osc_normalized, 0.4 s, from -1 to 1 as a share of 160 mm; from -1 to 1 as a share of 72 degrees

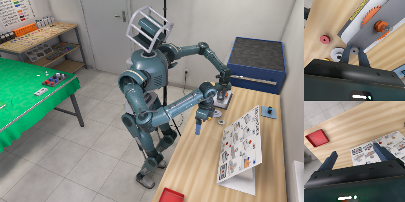R 487 -252 312, 0 0 -100, 0 100 0, 110. L 448 330 88, 0 1 -100, 83 56 0, 25. Base. Camera 669 -993 1037, -42 67 -61, 86 51 -3

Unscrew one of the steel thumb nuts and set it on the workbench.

[0.000, 0.000, 0.000, 0.000, 0.000, 0.000, -1.00, 0.001, -0.001, 0.001, 0.002, -0.004, 0.668, 0.74, 0.000, 0.000, 0.000]
